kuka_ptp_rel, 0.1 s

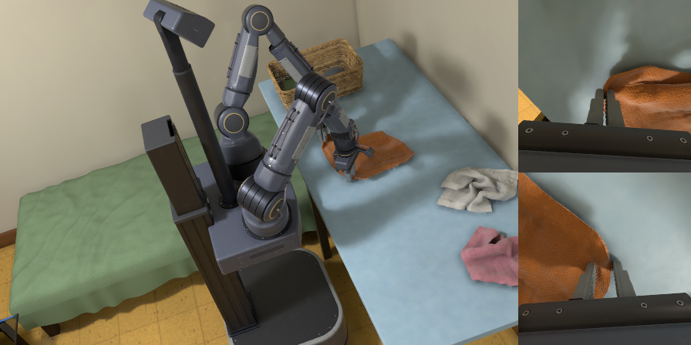R joints -32 53 -5 109 -27 29 96, 389 -1 815, 2 3 -100, -67 -74 -4, 24. L joints 2 33 1 124 -44 31 94, 367 207 838, -1 0 -100, 82 -57 -1, 3. Torso joints 515. Base. Camera 19 -1312 2201, 4 73 -68, 94 -25 -22

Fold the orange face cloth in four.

R: GRIP(17.4)
L: GRIP(3.5)
